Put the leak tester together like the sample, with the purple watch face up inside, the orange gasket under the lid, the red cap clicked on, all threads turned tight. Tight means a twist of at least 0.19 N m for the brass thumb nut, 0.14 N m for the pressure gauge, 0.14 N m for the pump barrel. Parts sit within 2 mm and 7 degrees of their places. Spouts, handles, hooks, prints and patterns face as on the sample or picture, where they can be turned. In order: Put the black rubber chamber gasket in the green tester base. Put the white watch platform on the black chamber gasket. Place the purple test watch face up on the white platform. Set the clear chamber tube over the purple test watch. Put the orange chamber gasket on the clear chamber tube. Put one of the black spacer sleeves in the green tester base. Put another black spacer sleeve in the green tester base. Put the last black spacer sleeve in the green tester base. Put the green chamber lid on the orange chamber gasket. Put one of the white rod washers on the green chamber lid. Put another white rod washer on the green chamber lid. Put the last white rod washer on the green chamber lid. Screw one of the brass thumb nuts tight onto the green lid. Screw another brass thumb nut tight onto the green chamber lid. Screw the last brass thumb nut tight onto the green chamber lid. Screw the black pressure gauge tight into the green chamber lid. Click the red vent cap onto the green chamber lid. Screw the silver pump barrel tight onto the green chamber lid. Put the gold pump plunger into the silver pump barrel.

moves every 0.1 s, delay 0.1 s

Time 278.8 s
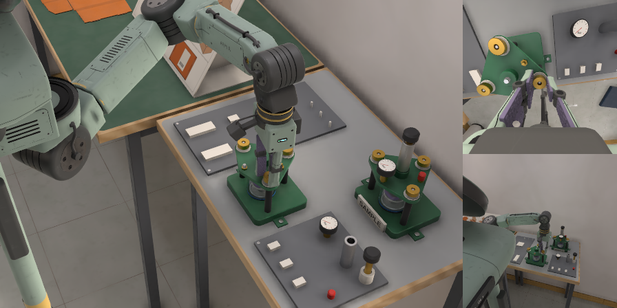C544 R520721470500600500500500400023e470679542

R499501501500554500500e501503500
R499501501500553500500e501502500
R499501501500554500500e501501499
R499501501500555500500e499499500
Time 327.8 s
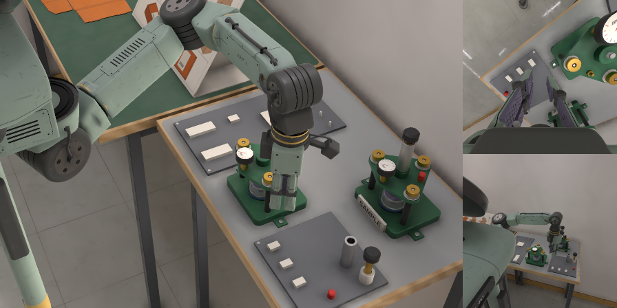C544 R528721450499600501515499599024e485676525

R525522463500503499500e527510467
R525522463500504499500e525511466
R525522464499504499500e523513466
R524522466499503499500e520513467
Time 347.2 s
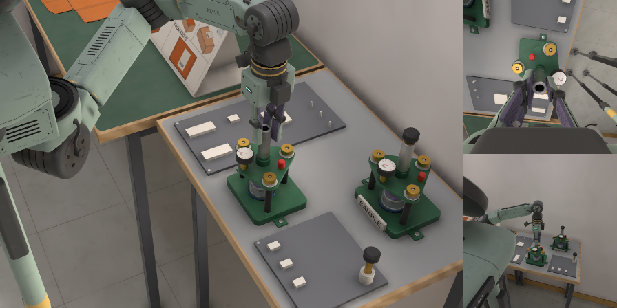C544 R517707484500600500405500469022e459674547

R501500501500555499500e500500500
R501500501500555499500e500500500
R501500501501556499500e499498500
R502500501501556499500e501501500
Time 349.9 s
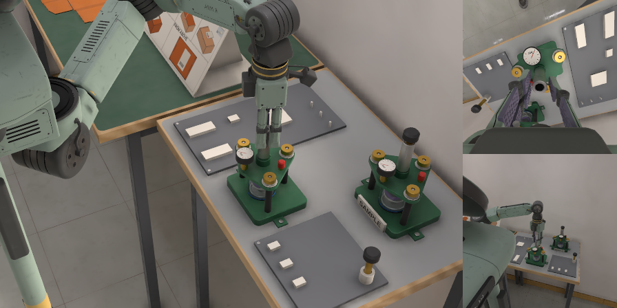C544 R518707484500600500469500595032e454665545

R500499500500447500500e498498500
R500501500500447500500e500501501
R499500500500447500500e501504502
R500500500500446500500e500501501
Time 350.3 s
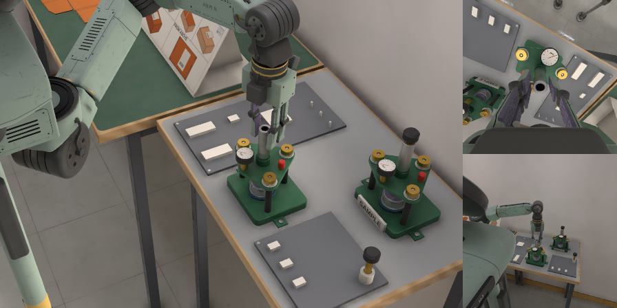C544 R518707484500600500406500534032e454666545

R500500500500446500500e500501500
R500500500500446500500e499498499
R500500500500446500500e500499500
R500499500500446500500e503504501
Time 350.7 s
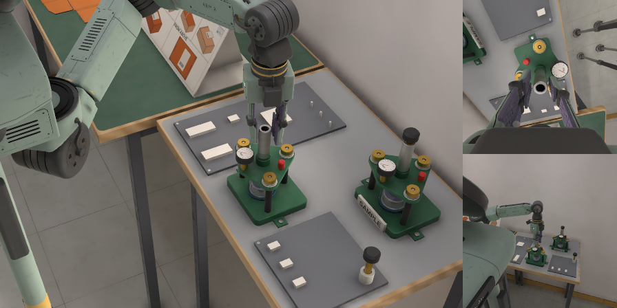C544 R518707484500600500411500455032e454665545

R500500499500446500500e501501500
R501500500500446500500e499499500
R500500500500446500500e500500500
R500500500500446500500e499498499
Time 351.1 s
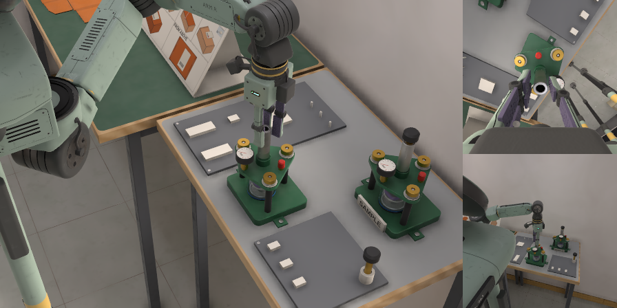C544 R518707484500600500471500404032e454666545

R500500500500446500500e500500500
R501500500500446500500e502503501
R501500500499446500500e500500500
R500500500500445500500e500501501
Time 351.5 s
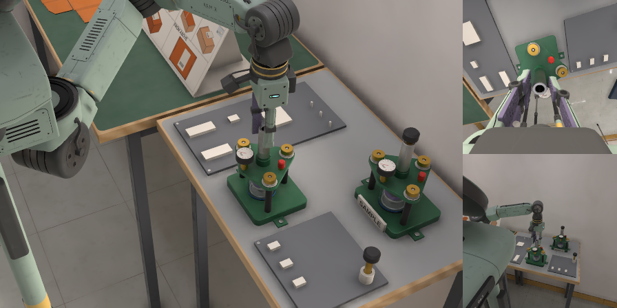C544 R518707484500600500549500413032e454666545

R500500500500447500500e499499500
R500500500500447500500e499499500
R500500500500446500500e499500500
R500500500500446500500e498497499
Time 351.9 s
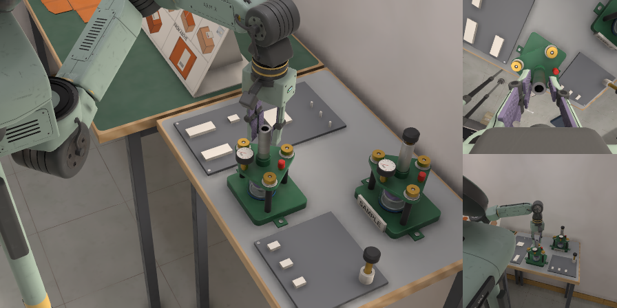C544 R518707484500600500597500475032e454665545

R500500500500447500500e499500501
R500500500500449500485
R500500500500470500500
R500500500500495500500
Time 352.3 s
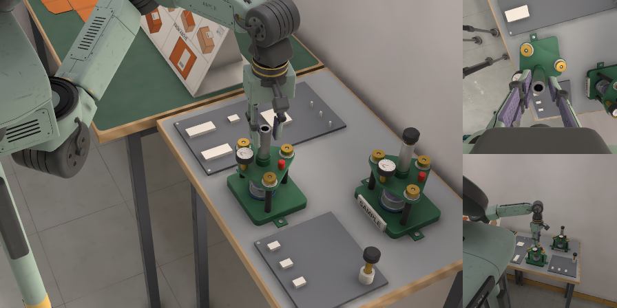C544 R517707484500600500595500531023e453663544

R500500500500522500500
R502500501500543499500
R502500500500554499500
R502500500500555500494
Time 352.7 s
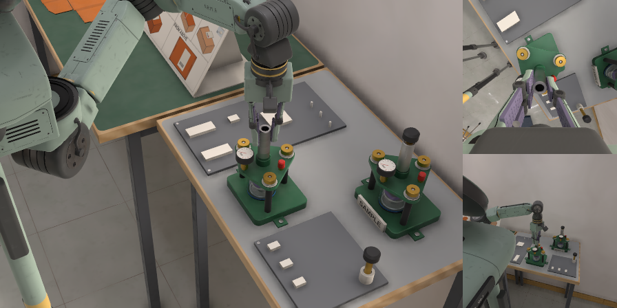C544 R517707484500600500598500479022e457671546

R502500500500555500500e506511502
R501500500500555500500e500502501
R501500500500555499500e500500500
R501500500500555499500e499499500
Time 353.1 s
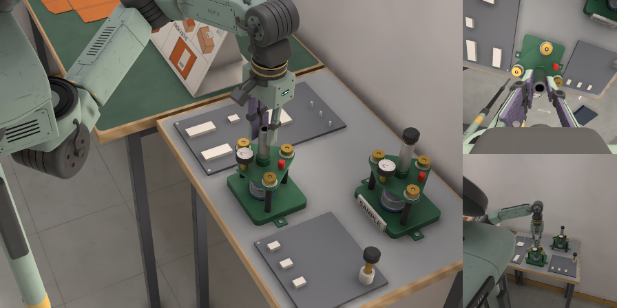C544 R517707484500600500552500414022e459674547

R501500500500554500500e500500500
R501500500500554500500e499499500
R501500500500555500500e501501500
R501500500500556499500e500502501
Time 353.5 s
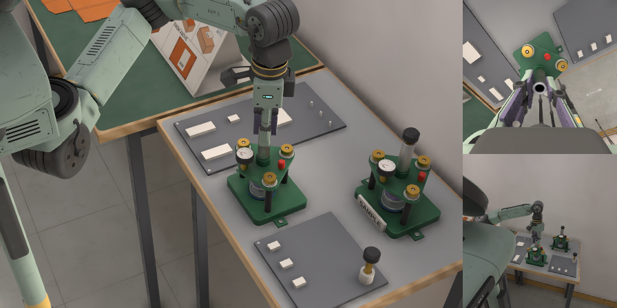C544 R517707484500600500473500404022e459674547

R501500500500554499500e499499500
R501500501500555499500e499500500
R501500501500554500500e498498500
R501500501500555500500e500500500
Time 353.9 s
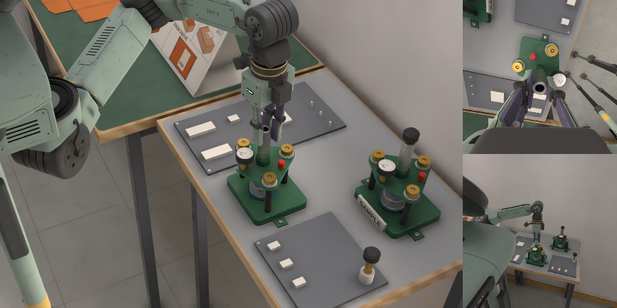C544 R517707484500600500407500462022e459674547

R501500501500554499500e500500500
R501500501500555499500e499499500
R501500501500555499500e501501500
R501500501500555499500e499498500
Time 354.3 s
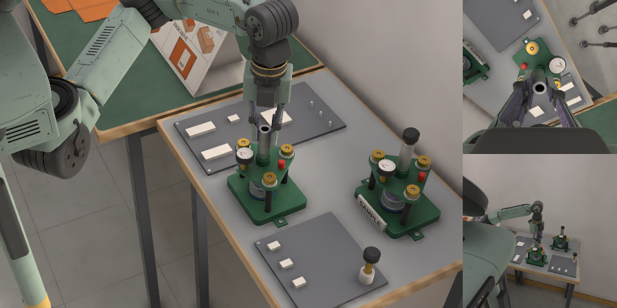C544 R517707484500600500405500532022e459674547

R501500501500555499500e502503500
R501500501501555499500e501502500
R502500501501556499500e501502500
R502500501500554500500e500500500
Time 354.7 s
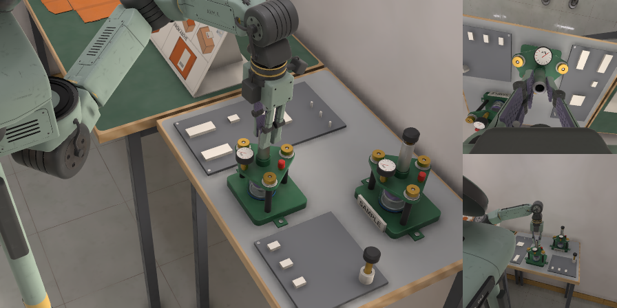C544 R517707484500600500468500595022e459675547

R502500501500555500500e499498500
R502500501500555499500e501501500
R502500500500555499500e507512501
R502500500500552499500e508513500
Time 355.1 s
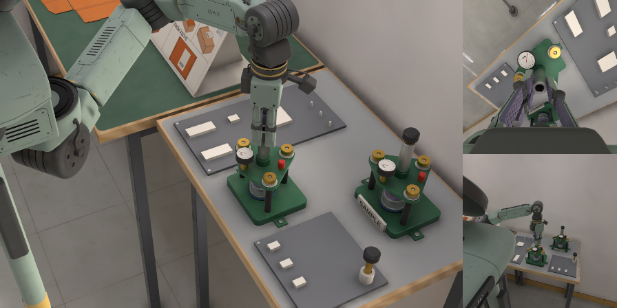C544 R517707484500600500537500593022e460676547

R501500500500532499500
R501500501500511499500
Re499498500
hold
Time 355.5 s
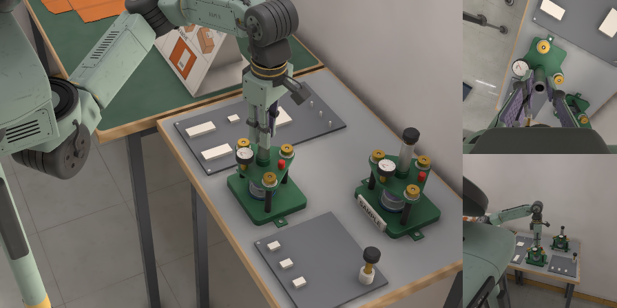C544 R517707484500600500562500578022e461678547

hold
R502500500500499500510
R501500500500494500500
R501500500500476500500e494489499
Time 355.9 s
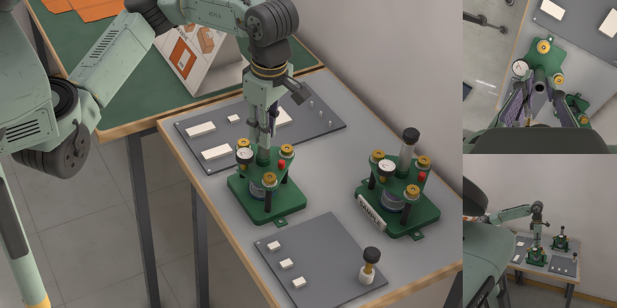C544 R517707484500600500560500580022e461678547

R501500501500456500500
R501500501500446499500e485475497
R501500501500445500500
R501500500500445500500
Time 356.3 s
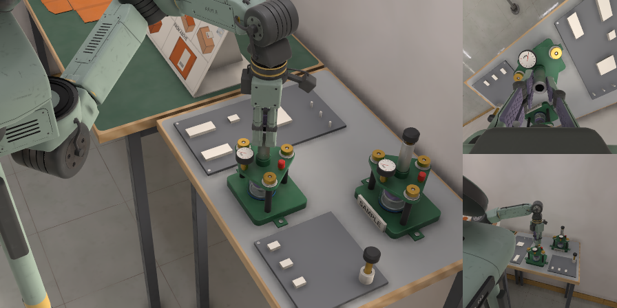C544 R518707484500600500482500598030e456669546

R500500500500444500500e493488497
R499500500500446500500e499498499
R500500500500446500500e499499500
R500500500500445500500e500499499
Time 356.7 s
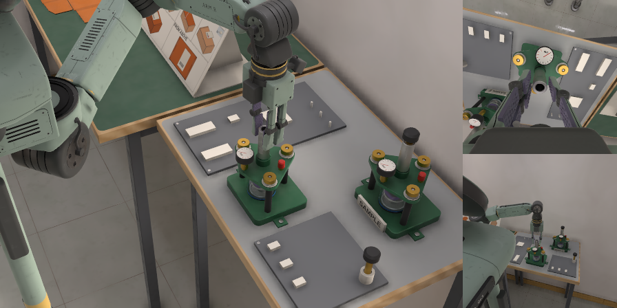C544 R518708484500600500422500562032e454666545

R500500500500446500500e500500500
R500500500500445500500e501501500
R500500499500445500500e502501500
R500500499500446500500e502501500
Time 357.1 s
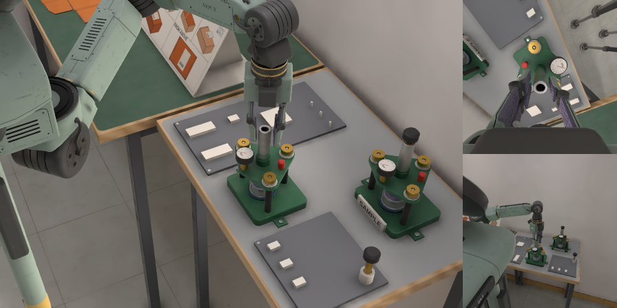C544 R518707484500600500403500476032e454666545

R500500500500445500500e499497499
R500500500500446500500e500500500
R500500500500445500500e502504501
R501500500499445500500e500500500
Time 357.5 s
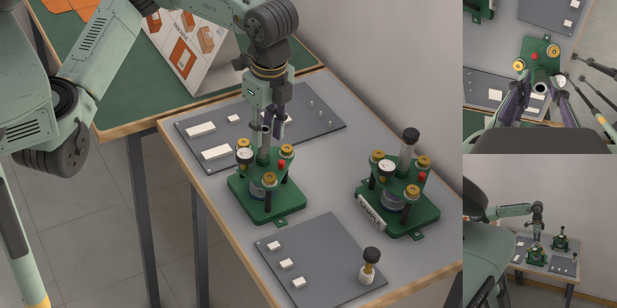C544 R518708484500600500451500413032e455666545

R501500500499446500500e500500500
R500500500500445500500e499498499
R500500500500445500500e500499499
R500500500500445500500e502504501
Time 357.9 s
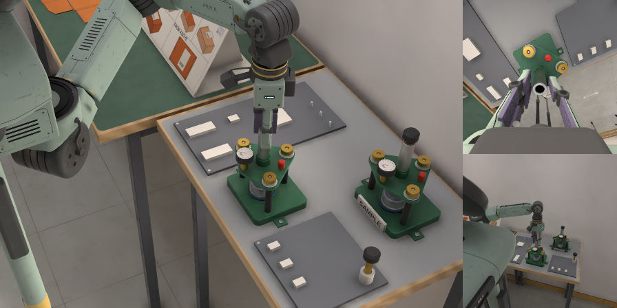C544 R518707484500600500531500405032e454665545

R500500500500447500500e501501500
R500500500500446500500e500499500
R500500500500446500500e500500500
R501500500499446500500e499498499
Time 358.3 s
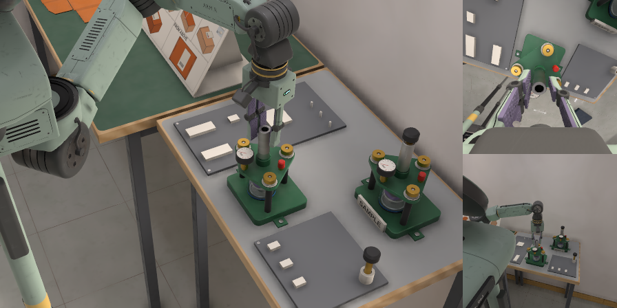C544 R518708484500600500590500457032e455666545

R501500500499445500500e499500500
R500499501500445500500
R500500501500450500485
R499500500500468500500
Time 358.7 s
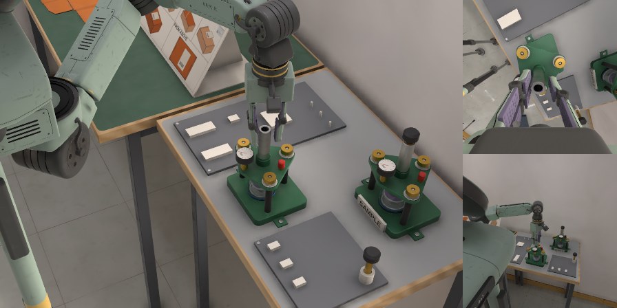C544 R518707484500600500597500524032e452662544

R500500499500494500500
R500500500500523500500
R501500501500544499500
R501500500500553500500
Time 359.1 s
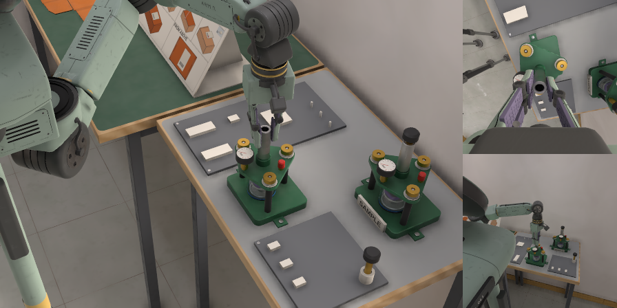C544 R517707484500600500600500490022e454666545

R502500500500554500494
R502500500500554499500e511519503
R502500500500556499500e504507501
R502500500500556499500e503505501
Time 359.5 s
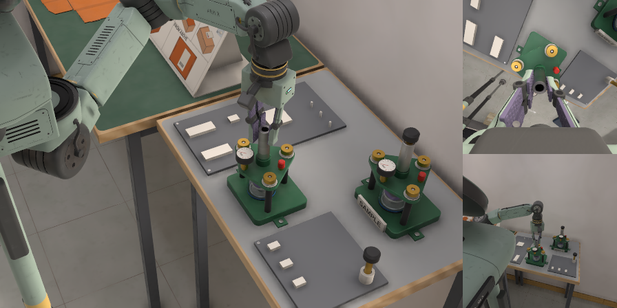C544 R517707484500600500562500422022e459674547

R502500500500555499500e502504501
R502500500500556499500e499499500
R502500500500555499500e500501500
R502500500500555499500e499500500
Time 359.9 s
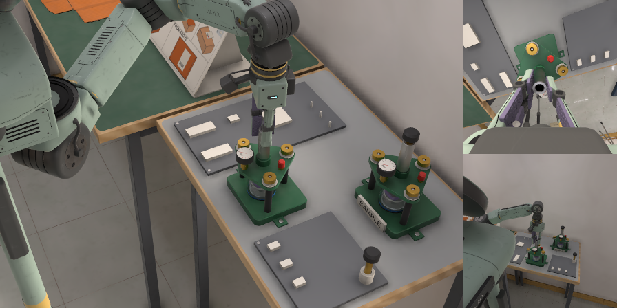C544 R517708484500600500497500400022e459674547

R502500500500557499500e500500500
R502500500500556500500e500499500
R502500500500556500500e500499500
R501500500500556499500e501503501
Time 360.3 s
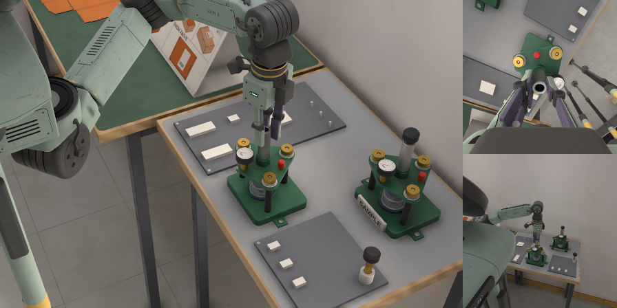C544 R517708484499600500424500434022e459674547

R501500500499556499500e498500501
R501500500500556500500e499501501
R501500500500556500500e500500500
R501500500500555500500e499499500
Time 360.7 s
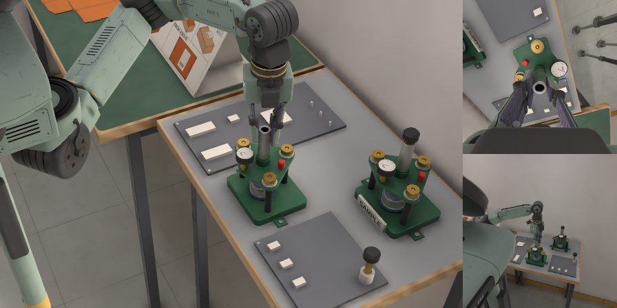C544 R517708484500600500402500521022e459674547

R501500500500556499500e500501500
R501500500500554500500e499499500
R501500500500554500500e500500500
R501500500500555500500e500501501
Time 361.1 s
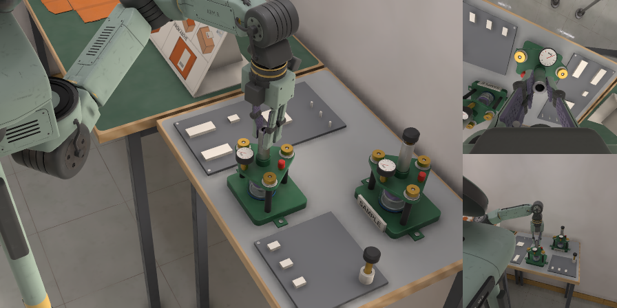C544 R517708484500600500441500581022e459674547

R501500500500553500500e502504501
R501500500500554500500e501502501
R501500500500554500500e502504501
R501500500500554499500e501502500
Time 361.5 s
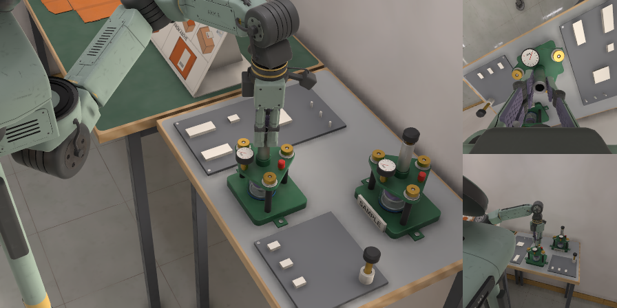C544 R518708484500600500526500596022e460675547

R501500500500551499500e503507501
R501500500500532500500
R501500501500512500500
hold
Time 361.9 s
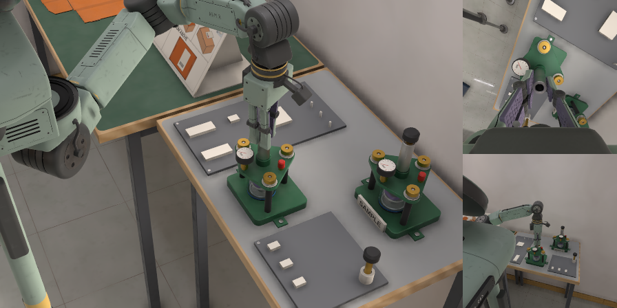C544 R518708484500600500562500579022e461678547

hold
R501500500500498500510
R501500500500494500500
R501500500500478500500e493488499
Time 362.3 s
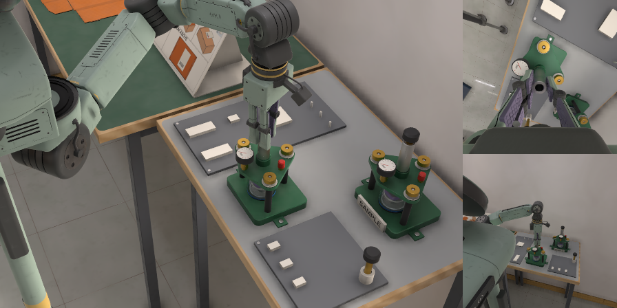C544 R518708484500600500556500583032e461678547

R500500501500461500500
R499500501500454500500e487480498
R499500500500452500500
R499500500500452500500e487478496
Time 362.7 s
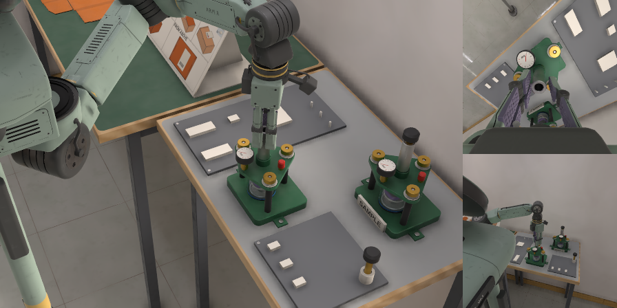C544 R518708484500600500499500600032e456669546

R500500500500453499500e493489498
R500500500500452500500
R500500500499452500500e500500500
R500499500500453500500e500501501
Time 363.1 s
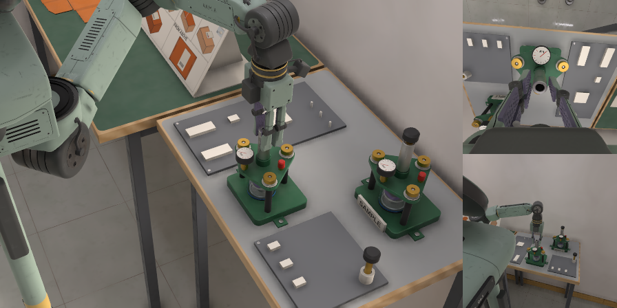C544 R518708484500600500428500569032e454666545

R500500500500452500500e502503500
R500500499500452500500e502503500
R500500499500457500484e501501500
R500500500500474500500
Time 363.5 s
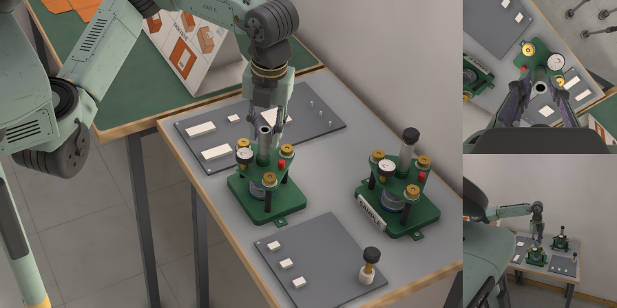C544 R518708484500600500401500516032e455666545

R500500500500495500500
R500500500500522500500
R501500500500542500500e512520504
R501500500500551500500
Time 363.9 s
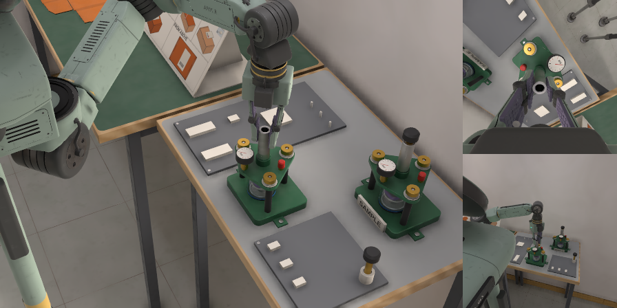C544 R517708484500600500412500548022e457671546

R501500500500553499492e508515502
R501500500500547500500e501503501
R501500500500541500500e501503501
R501500500500534500500e499498500
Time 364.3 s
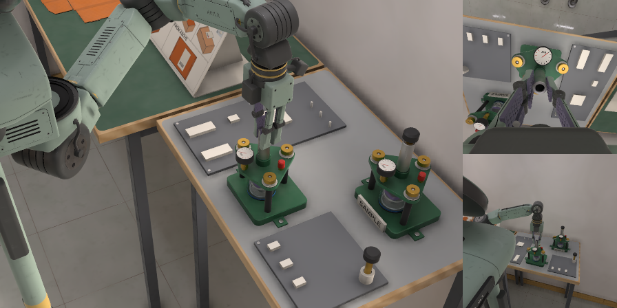C544 R517708484500600500454500589022e459675547

R501500500500529500500e498497500
R501500500500524499500
R501500501500520499500
R501500500500512500500
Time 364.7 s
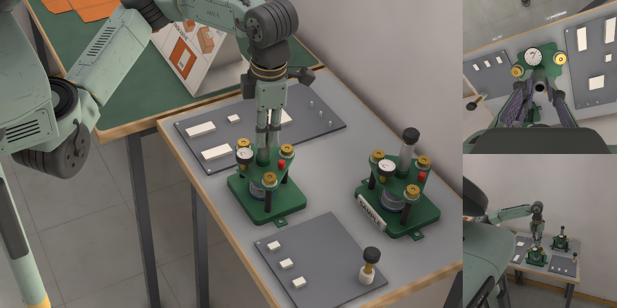C544 R517708484500600500491500600022e460676547

R501500500
hold
hold
R501500500500501500511
hold
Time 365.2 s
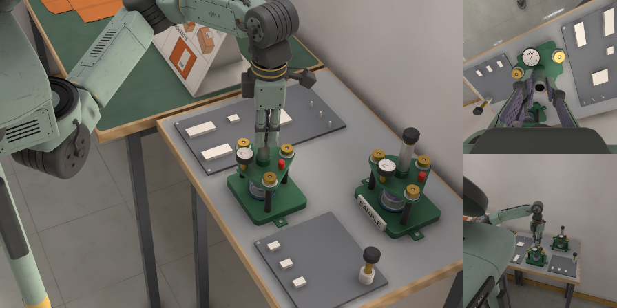C544 R518708484500600500492500600022e460677547

hold
hold
hold
hold
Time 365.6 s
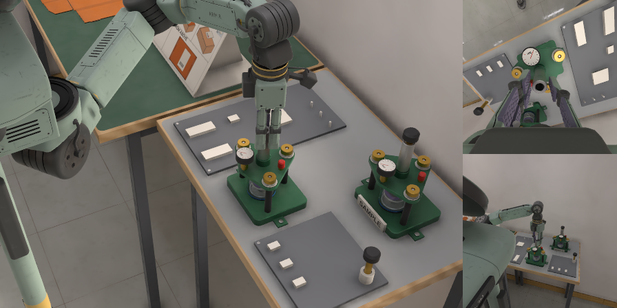C544 R518708484500600500493500600033e461677547

R500495500e497495500
R500486500e497490498
R500475499e500486494
R502464497e504482489
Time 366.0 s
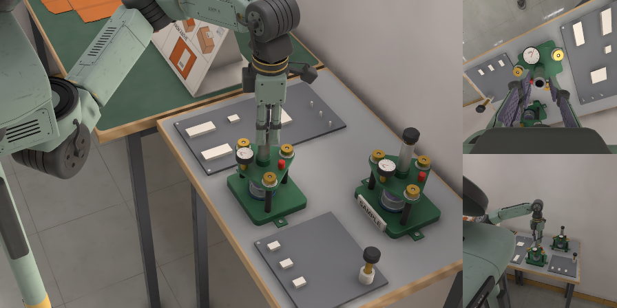C544 R518702484500600500493500600033e460673546

R510468489500500500508e512481483
R522484475e524486477
R531501466e533492472
R534511463e534497471
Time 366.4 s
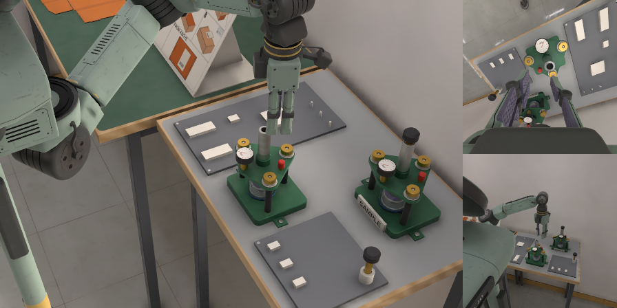C544 R528695473500600500493500600041e469667536

R533515464e532501471
R532517464e531504471
R532518465e529505470
R531518465e527506469
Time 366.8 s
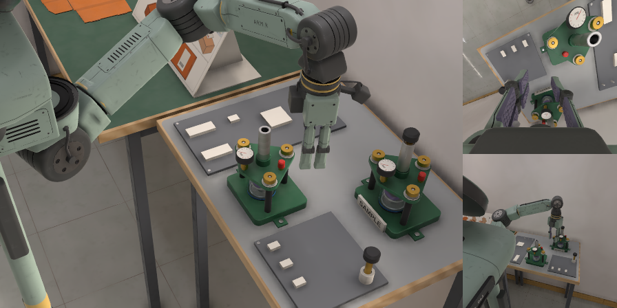C544 R542702457499600500493499600041e483668523

R532518464e527508466
R532518464e526510465
R532519465e523509464
R532520464e522510461
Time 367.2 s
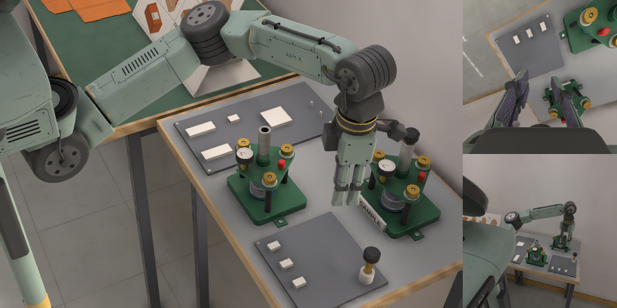C544 R554708444499600500493500600041e494671507

R529523468e519512464
R525528472e516515470
R518529481e510514482
R509526490e506513494
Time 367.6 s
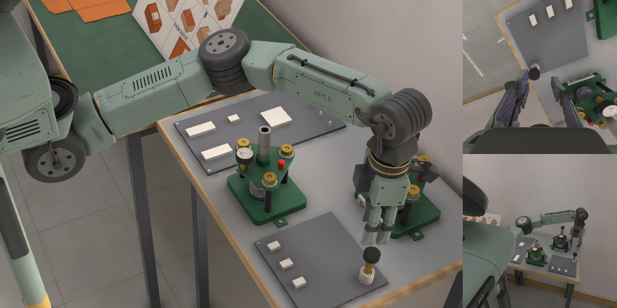C544 R564720432499600500493499600041e501677494

R503518497
hold
hold
hold
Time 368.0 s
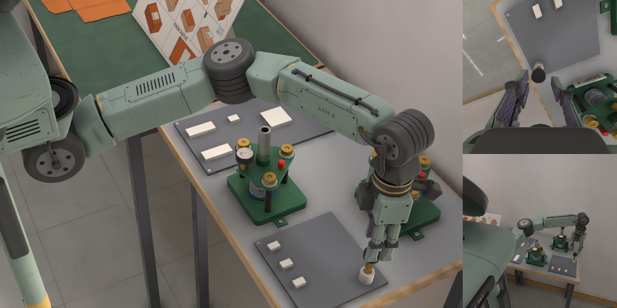C544 R565723431500600500493500600041e502679494

R500507499
R499513498
R499516499
R499513500
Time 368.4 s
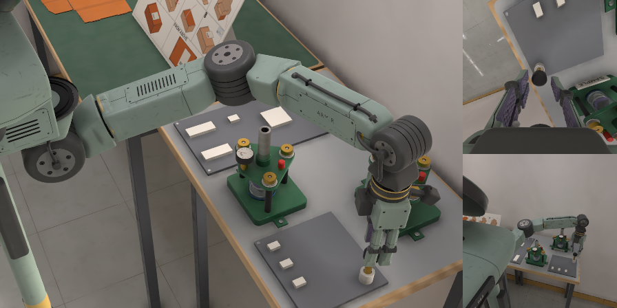C544 R564729431500600500493500600041e502681495

R499508500
hold
hold
R501500500500500500479
hold
